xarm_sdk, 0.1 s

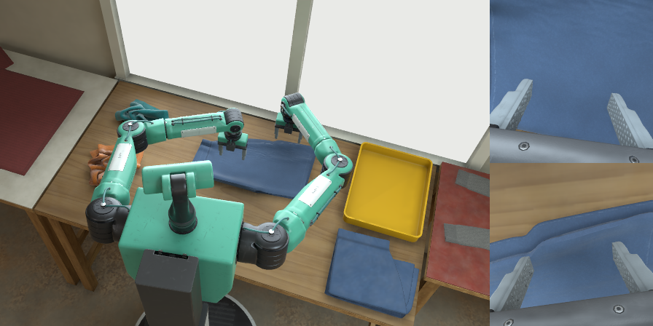R 745 -262 66, -1 -1 -100, -8 -100 1, 86. L 611 -51 76, 0 0 -100, -7 -100 0, 82. Base. Camera -662 -251 1780, 59 7 -81, 16 -99 3
right.set_servo_cartesian([745.3, -262.3, 66.3, 179.6, 0.4, -4.5])
right.set_gripper_position(664)
left.set_servo_cartesian([610.6, -50.9, 76.2, -179.7, 0.0, -4.1])
left.set_gripper_position(632)
base.move(0.0, 0.0, 0.0)

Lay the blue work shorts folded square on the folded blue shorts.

right.set_servo_cartesian([741.3, -246.6, 65.0, 179.7, 0.4, -6.0])
right.set_gripper_position(610)
left.set_servo_cartesian([581.7, -69.8, 75.2, -179.7, 0.0, -6.1])
left.set_gripper_position(586)
base.move(-0.2, 0.1, 0.0)
